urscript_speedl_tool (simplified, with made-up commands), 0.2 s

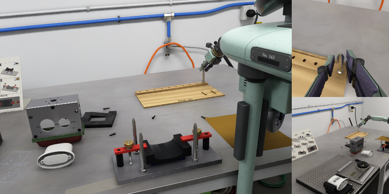R 319 402 1522, -35 70 62, 87 0 49, 26. Base. Camera 516, -2 35 94, 100 6 0

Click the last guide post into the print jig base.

speedl(in_tool([0.000, 0.000, 0.000, 0.00, 0.00, 0.00]), a=5)
rq_move(255)
set_base([0.000, 0.000, 0.00])
